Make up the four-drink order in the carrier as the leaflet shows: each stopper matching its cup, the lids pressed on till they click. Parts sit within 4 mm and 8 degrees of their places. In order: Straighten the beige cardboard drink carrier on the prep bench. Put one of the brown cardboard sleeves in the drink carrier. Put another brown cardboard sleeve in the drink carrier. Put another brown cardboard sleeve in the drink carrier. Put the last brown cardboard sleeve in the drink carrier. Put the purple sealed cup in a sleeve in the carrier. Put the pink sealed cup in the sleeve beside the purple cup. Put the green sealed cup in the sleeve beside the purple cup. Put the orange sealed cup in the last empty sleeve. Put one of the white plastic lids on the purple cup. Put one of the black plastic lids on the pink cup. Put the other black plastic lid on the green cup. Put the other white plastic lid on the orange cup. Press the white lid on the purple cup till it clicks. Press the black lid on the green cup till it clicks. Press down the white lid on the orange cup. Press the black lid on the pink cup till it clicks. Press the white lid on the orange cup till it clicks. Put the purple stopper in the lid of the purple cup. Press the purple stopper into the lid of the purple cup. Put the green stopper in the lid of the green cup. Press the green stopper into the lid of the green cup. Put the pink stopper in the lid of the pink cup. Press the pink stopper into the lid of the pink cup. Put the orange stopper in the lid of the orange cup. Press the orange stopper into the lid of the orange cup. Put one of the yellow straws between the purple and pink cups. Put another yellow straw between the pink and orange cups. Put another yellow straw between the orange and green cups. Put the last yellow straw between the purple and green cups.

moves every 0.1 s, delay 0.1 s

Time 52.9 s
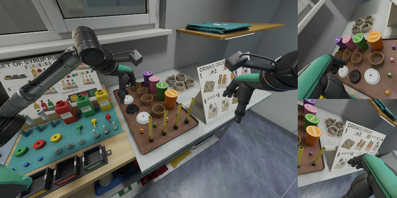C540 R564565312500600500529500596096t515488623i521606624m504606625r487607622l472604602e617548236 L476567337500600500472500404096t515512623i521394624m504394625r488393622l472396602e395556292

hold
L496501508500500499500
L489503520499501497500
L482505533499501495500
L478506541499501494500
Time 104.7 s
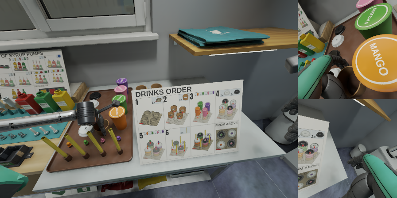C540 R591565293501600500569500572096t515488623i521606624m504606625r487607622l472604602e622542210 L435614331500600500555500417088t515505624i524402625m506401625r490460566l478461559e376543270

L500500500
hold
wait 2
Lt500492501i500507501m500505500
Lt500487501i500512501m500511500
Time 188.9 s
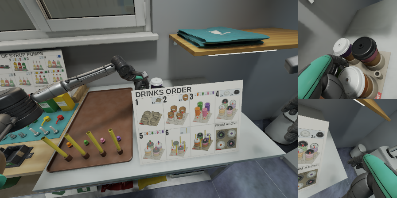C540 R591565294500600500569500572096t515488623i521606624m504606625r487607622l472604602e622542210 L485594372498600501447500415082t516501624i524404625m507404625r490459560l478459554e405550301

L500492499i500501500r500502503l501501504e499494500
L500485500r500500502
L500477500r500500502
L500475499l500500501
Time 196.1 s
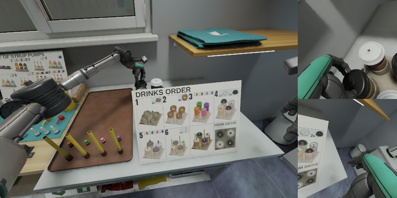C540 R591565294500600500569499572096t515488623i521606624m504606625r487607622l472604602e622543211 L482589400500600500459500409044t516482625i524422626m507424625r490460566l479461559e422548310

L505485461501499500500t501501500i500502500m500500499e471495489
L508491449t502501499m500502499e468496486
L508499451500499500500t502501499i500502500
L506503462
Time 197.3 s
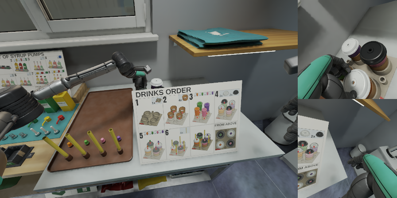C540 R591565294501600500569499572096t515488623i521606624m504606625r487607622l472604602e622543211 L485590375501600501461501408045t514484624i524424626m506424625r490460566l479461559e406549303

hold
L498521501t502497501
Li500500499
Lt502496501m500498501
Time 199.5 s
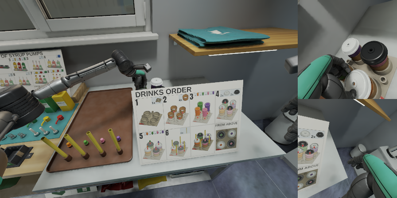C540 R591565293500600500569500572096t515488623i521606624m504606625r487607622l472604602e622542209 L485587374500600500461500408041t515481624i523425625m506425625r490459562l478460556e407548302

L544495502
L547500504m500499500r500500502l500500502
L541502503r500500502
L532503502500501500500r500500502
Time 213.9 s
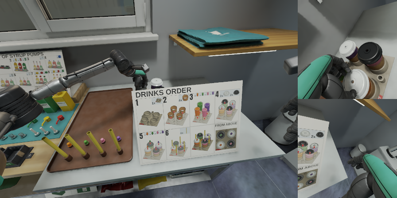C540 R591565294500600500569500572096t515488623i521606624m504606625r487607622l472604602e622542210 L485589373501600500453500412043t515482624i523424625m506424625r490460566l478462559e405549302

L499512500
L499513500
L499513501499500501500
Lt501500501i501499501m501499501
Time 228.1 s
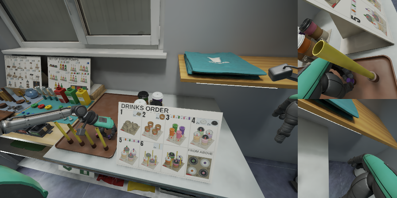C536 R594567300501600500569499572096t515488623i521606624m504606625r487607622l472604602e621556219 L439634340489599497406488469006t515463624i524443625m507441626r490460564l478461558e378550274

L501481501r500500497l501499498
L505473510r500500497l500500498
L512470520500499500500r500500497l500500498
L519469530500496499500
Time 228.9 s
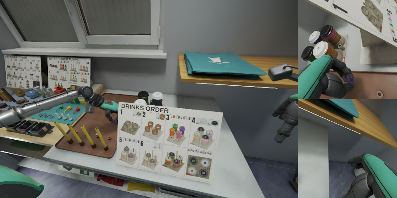C536 R594567300501600500569499572096t515488623i521606624m504606625r487607622l472604602e621556219 L449615355490599496408489461004t515463624i524443626m506443625r490459558l478459553e384554282

L531468536502486498500
L532468536502485498500t502490498r500499499
L534470536502484498500t502491498r499499499
L536478536502482498500t502490497
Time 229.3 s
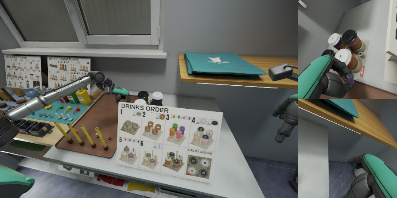C536 R594567300501600500569499572096t515488623i521606624m504606625r487607622l472604602e621556220 L462602371493600497417492444004t515463624i524444625m506443625r490458557l478459551e395557294

L539487536502481498500t501489496i498506498m500506497r500499499
L542495536502481498500r500499499
L545500535502482498500
L547503534502483498500
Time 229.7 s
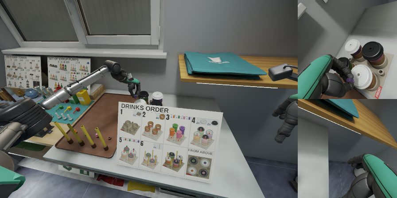C536 R594567300501600500569499572096t515488623i521606624m504606625r487607622l472604602e621556219 L478595386497600497434496425004t516462624i524444625m506443625r490457556l478458551e410558305

L548504532502484499500
L549505530502486499500e559491516
L549506528502488499500
L543510523502492499500
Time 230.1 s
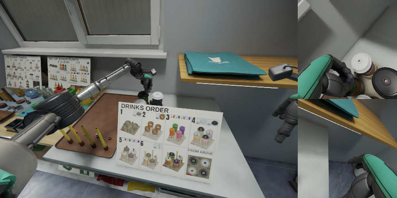C536 R594567300501600500569499572096t515488623i521606624m504606625r487607622l472604602e621556219 L498596399499600499453498412004t516462624i524444625m506443625r490457556l478458551e433556313

L534514517
L519511510501499500500
hold
Lt500491497m500505498
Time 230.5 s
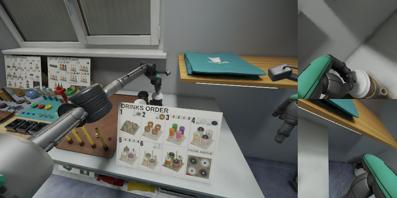C536 R593567300501600500569499572096t515488623i521606624m504606625r487607622l472604602e621556219 L512599406500600500459500409004t516462624i524444625m506443625r490457556l478458551e455552314

Lt499493498i499505498m500504498
hold
L500501500
L500502500500500501500i499504499
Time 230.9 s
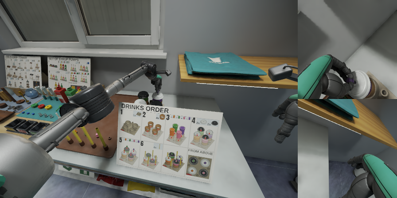C536 R594567300501600500569499572096t515488623i521606624m504606625r487607622l472604602e621556219 L512599407500600500459500409004t515463625i524444625m506443625r490457556l478458551e456552314

L500504499499500502500
L500505499498500502500
L501505499
L500503500
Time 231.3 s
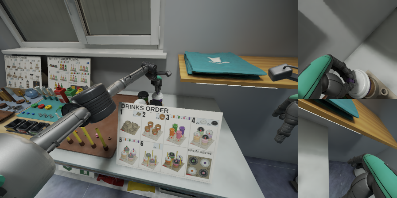C536 R594567300501600500569499572096t515488623i521606624m504606625r487607622l472604602e621556219 L512601407498600499459498409004t514463625i524444625m506443625r490457556l478458551e458552313

L499503501
L499503502
L499504502
L499505501t501490497i499505498m500505498
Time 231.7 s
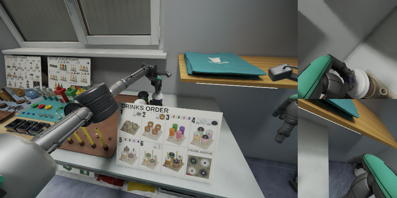C536 R594567300501600500569499572096t515488623i521606624m504606625r487607622l472604602e621556220 L512602407498600499459498409004t514463625i524444625m506443625r490457556l478458551e460551313

L499506501t501489497
L498507501t501489496m500506498
L498509501
L499510500
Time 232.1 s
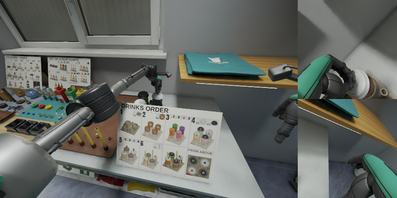C536 R594567300501600500569499572096t515488623i521606624m504606625r487607622l472604602e621556220 L512602408498600499459499409003t515462624i524444625m506443625r490457556l478458551e461551313

L500506500i498506498
hold
hold
hold
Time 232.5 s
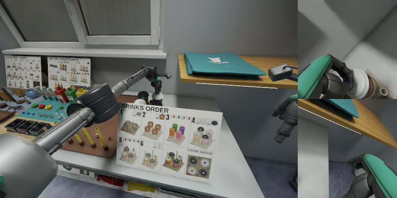C536 R594567300501600500569499572096t515488623i521606624m504606625r487607622l472604602e621556220 L512604408498600499459499409004t515462624i524444625m506443625r490457556l478458551e461552313

L499507500
L499510500
L499512500
L498512500
hold
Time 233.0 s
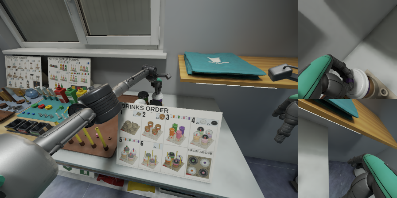C536 R594567300501600501569499572096t515488623i521606624m504606625r487607622l472604602e621556220 L512604408498600500459499409004t515463624i523445625m506444625r490457556l478458551e462552313

hold
L498508500t501491498i499503499m500503500
L498505499t500497499i500501500m500501500
L498503499t500501500i500499500m500499500
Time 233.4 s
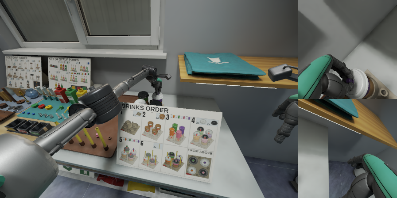C536 R594567300501600501569499572096t515488623i521606624m504606625r487607622l472604602e621556220 L512605408499600500459499409004t515464624i523445625m506445624r490457556l478458551e462552313

L499502499i500499500m500499500
L499501499t500502500i500498500m500498500
L499499499t500502500i500498500m500497501
L499493499t500505500i500494500m500493501r500501501l500501501
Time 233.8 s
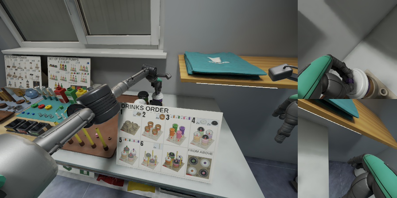C536 R594567300501600500569499572096t515488623i521606624m504606625r487607622l472604602e621556219 L512604407498600499459498409007t515466625i524443625m506443624r490457556l478458551e461552312

L499486499t500507500i500490500m500489501r500500503
L495485497r500501504l501502505
L491490494i500496500m500497500r500502507l501501504
L490497493l501502504
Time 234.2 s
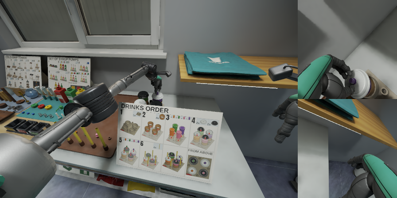C536 R594567300501600500569499572096t515488623i521606624m504606625r487607622l472604602e621556219 L511600407498600499459498409024t514472625i524434625m506433625r490458559l478460553e458552313

L492502494t501500500i500501500r500501505l500500504
L496505497r500500502l500500504
L498508499r500500502l500500502
L499509501
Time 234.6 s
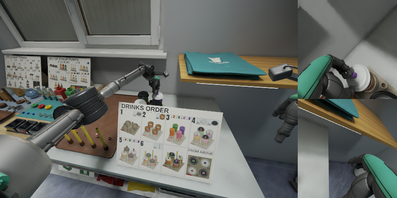C536 R594567300501600500569499572096t515488623i521606624m504606625r487607622l472604602e621556219 L508601404498600499459498409024t515473624i524434625m506434625r490460565l478461558e450554314

L498512501
L498514501
L498516501i500498501
L497516501i500497502
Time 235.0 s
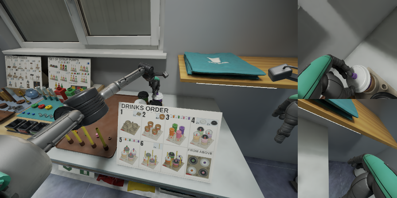C536 R594567300501600501569499572096t515488623i521606624m504606625r487607622l472604602e621556220 L508601406500600500459500409023t515473624i523436624m506434625r490460566l478461559e450555314

Li501495502
hold
Li501493502
L497513500t500501500i501491503m500499501
L496499500
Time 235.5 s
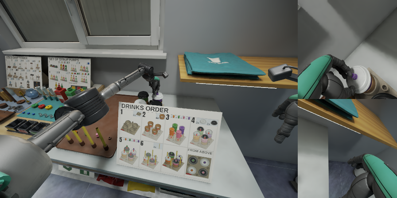C536 R594567300501600501569499572096t515488623i521606624m504606625r487607622l472604602e621556220 L509601406500600501459501409022t515473624i523437624m506434625r490460566l478461559e451555315

L492485499498500502500i501490503
L476482495499501501500i500492502e468495501
L459485488500502501500i500501499m500500499e448501498
L446495483499504501500i499505499e440507492
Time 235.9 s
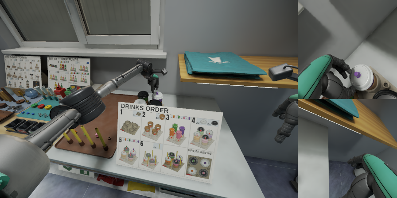C536 R593567300501600500569499572096t515488623i521606624m504606625r487607622l472604602e621556219 L504597404498600499459499409029t515474625i524427627m506433626r490460566l478461559e445554314

L444501481499507500500i500505499e443509488
L445504481499509500500e446507484
L447506480499510501500i500501499
L448507479498511501500
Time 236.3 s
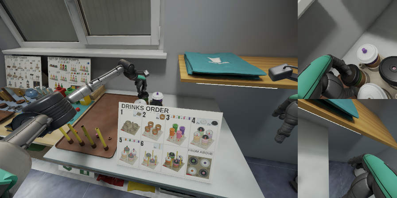C536 R594567300501600500569499572096t515488623i521606624m504606625r487607622l472604602e621556219 L483597397497600499451498413026t515474624i524432626m506433625r490460566l478461559e422557310

L448508477498511501500
L449510476498512501500
L450513475498512501500
L451516475498513501500
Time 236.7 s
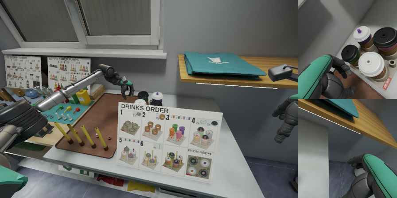C536 R594567300501600500569499572096t515488623i521606624m504606625r487607622l472604602e621556219 L462601388495600497439495421026t515474624i524433625m506433625r490460566l478461559e403558301

L452516474498512501500
L453517473498512501500
L454516472499512501500
L455517470499511501500
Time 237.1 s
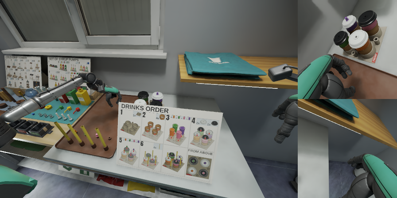C536 R594567300501600500569499572096t515488623i521606624m504606625r487607622l472604602e621556219 L442608378493600496426492433026t515474624i524433625m506433625r490460566l478461559e390557290

L456517469498510501500
L457518468498510501500
L458518468499509501500
L458518467499508501500
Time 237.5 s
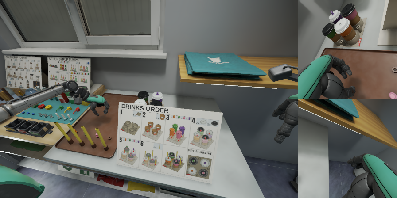C536 R594567300501600500569499572096t515488623i521606624m504606625r487607622l472604602e621556219 L423615365491599495417490445026t515474624i524433625m506433625r490460566l478461559e381552278

L460518467499507501500
L465519470
L472518475
L484511486499501500500
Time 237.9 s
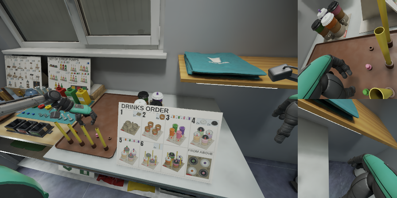C536 R594567300501600500569499572096t515488623i521606624m504606625r487607622l472604602e621556219 L407622352490599495413489453026t515474624i524433625m506433625r490460566l478461559e376543269

L494504495
hold
hold
L499503498
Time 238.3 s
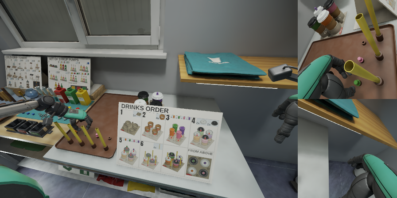C536 R594567300501600500569499572096t515488623i521606624m504606625r487607622l472604602e621556219 L403625349490599495412489454026t515474624i524433625m506433625r490460566l478461559e375541268

L498507497
L498513497
L499517499
L500518500
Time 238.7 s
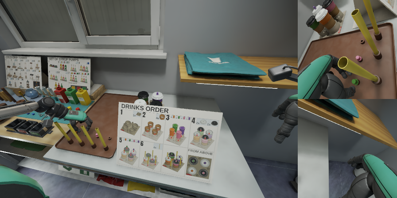C536 R594567300501600500569499572096t515488623i521606624m504606625r487607622l472604602e621556219 L402628348490599495412488454026t515474624i524433625m506433625r490460566l478461559e375541268

L501515500
L500509500
hold
hold
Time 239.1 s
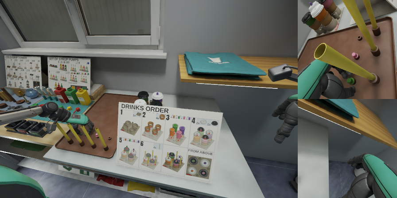C536 R594567300501600500569499572096t515488623i521606624m504606625r487607622l472604602e621556219 L402634348490599494412488454026t515474624i524433625m506433625r490460566l478461559e376544269

hold
Lt500495500i500504500m500504500
hold
Lt500495500i500504500m500504500
Lt500495500i500504500m500504500
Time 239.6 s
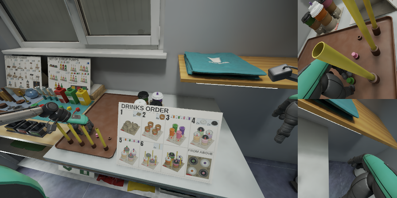C536 R594567300501600500569499572096t515488623i521606624m504606625r487607622l472604602e621556219 L402634348490599495412488454019t515470625i524436625m506436625r490460566l478461559e376544269

Lt500495500i500504500m500504500
Lt500495500i500505500m501504500
Lt500495500i500505500m501504500
Lt500495500i500505500m500504500
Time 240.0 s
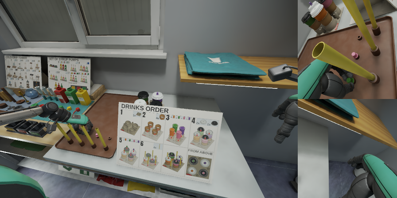C536 R594567300501600500569499572096t515488623i521606624m504606625r487607622l472604602e621556219 L402634348490599495412488454009t515465625i524441625m506441625r490460566l478461559e376544269

Lt500500499i499500500m500505500
Lt500500499i500499500m500506500
Lm500506499
Lm500507499
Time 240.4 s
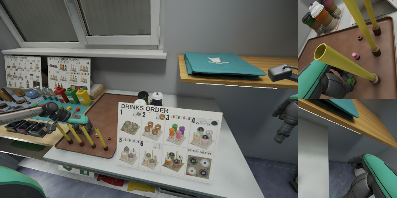C536 R594567300501600500569499572096t515488623i521606624m504606625r487607622l472604602e621556219 L402634348490599495412489454009t515466625i524442626m507443626r490460566l478461559e376544269

Lt500493498i499503499m499503498
Lt500489497i499505498m499504497r500500497l501499498
Lt501487496i499506498m499504497
Lt501490497r500500497l501499497
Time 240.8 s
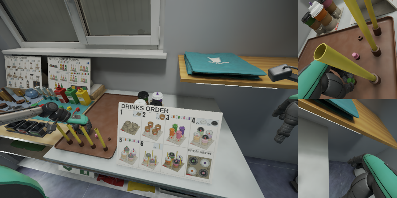C536 R594567300501600500569499572096t515488623i521606624m504606625r487607622l472604602e621556219 L402634348490599495412488454005t515464624i524443625m506446625r490460565l479461558e376544269

L501495500t501492498i499504499m500502499r500500497
L501485500i499505498r500500497l500500498
L503478506r500500497l500500498
L507477517r500500497l500500498
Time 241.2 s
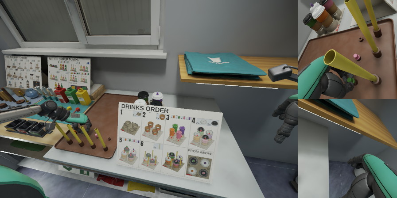C536 R594567300501600500569499572096t515488623i521606624m504606625r487607622l472604602e621556219 L402630348490599495412488454004t515464624i524442625m506446625r490460561l479460555e375543269

L514479529500498500500
L520481539500494500500r500499498l500499498
L524481544501491499500e514520525
L526481544501489499500
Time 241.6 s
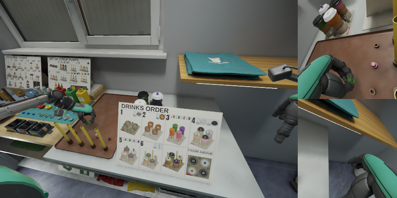C536 R594567300501600500569499572096t515488623i521606624m504606625r487607622l472604602e621556219 L409622360490599494415488449004t515464624i524443625m506446625r490459558l478459553e378548273

L529481543502488499500t501491497i498506498m500503499r500499498l500499499
L531483541502486499500t501490497i498507498
L533482539502485499500t501489497l500499499
L535482537502484499500r499499499
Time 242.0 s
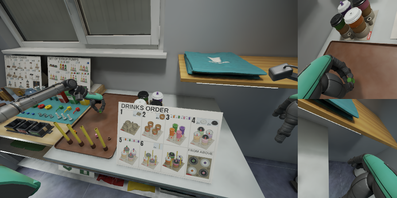C536 R594567300501600500569499572096t515488623i521606624m504606625r487607622l472604602e621556219 L421614378493600495425491435004t515463624i524442625m506446625r490458556l478458551e386554285

L538483536502483499500i499508497m500504498
L540484534502482499500
L542484531502482498500
L543484529503482498500
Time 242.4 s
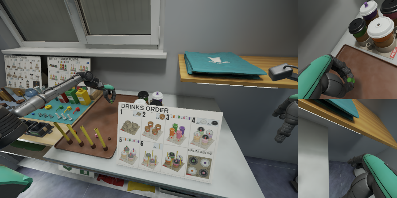C536 R594567300501600500569499572096t515488623i521606624m504606625r487607622l472604602e621556219 L437607392495600495442493419004t515463624i524443625m506446625r490458556l478458551e396557295

L545485526503483499500
L548486523502484499500
L549487521502485499500
L550488518502486499500e538492520
